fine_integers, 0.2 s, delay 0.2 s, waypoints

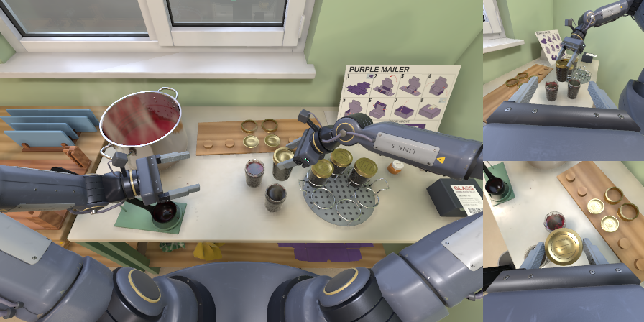R 473 -138 181, 25 54 -80, 90 -43 0, 73. L 371 133 254, 36 -92 -15, -93 -36 0, 96. Base. Head 0 54. Camera 45 -1 756, 58 0 -81, 0 -100 0
47349,-13842,18130,-22840,-14401,-7531,7271,37084,13260,25355,16038,-11031,13820,9640,0,0,0,-6,9508

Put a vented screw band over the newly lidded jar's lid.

45351,-10841,28130,-16543,-19875,-5544,6358,37083,11260,25355,16072,-11017,13794,9640,4,-81,4,17,9497
